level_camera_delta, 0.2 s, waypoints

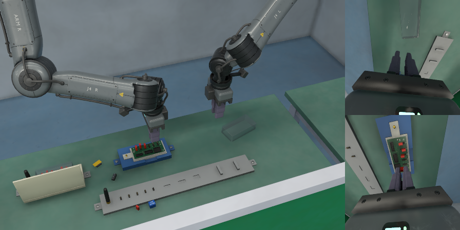R -70 891 803, 0 100 0, -34 0 94, 9. L 144 852 878, 0 100 0, 31 0 -95, 17. Base. Camera 969, -1 70 71, 100 1 0

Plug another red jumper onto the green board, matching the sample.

R500511510500502500498 L500500500500500500500 B500500500
